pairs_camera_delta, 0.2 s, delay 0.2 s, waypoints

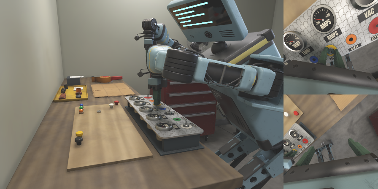R 46 -219 1221, 0 97 24, 18 -23 96, 110. L 75 36 942, 0 97 24, 47 -21 86, 21. Base. Camera 1152, 0 -97 -24

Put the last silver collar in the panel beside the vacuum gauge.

R: position x=+0 y=+0 z=+0 | L: position x=+0 y=+0 z=+0 rotation rx=-0.5 ry=+0.0 rz=+0.0 grip=+11 | base forward=+0 left=+0 turn_left=+0.0
